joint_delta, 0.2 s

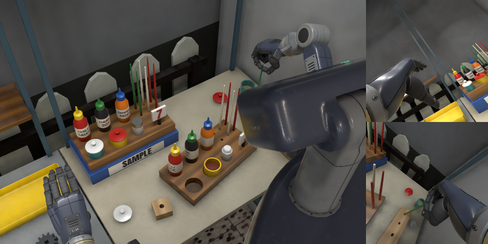R joints 91 47 -39 82 53 -81 -26, 386 -610 207, 10 1 -100, 96 -26 9, 0, tips 18 36 106, 19 51 108, 7 44 68, -10 40 61, -20 39 56. L joints -46 -9 41 111 82 -24 -71, 507 79 254, 75 -43 -50, -43 25 -87, 96, tips 15 12 123, 21 -106 124, 4 -106 125, -13 -107 122, -28 -104 102. Torso joints 640. Base. Camera 2 336 1070, 39 -54 -75, -81 -59 0

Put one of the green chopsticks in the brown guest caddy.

Rt501505498i501495497m500500500r500500499l501499499 Lt500500500i500500500m500500500 B500500500
